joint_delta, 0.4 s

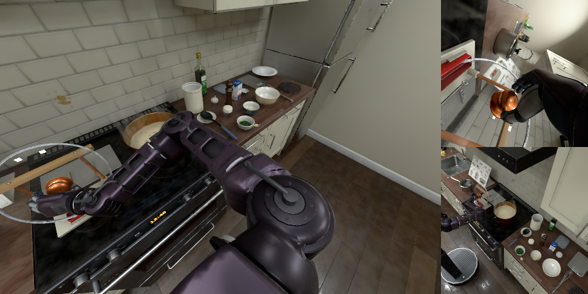R joints 80 21 -107 103 -15 -54 29, 587 76 166, 95 -11 -29, 14 99 9, 50, tips 13 8 104, 17 71 106, 3 70 106, -11 71 102, -23 72 92. Torso joints 775. Base. Camera 101 -64 580, 41 -53 -74, -79 -61 0

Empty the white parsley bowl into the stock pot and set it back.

R478597517704502319499479t501510500i500489500m500490500r500489500l500489500
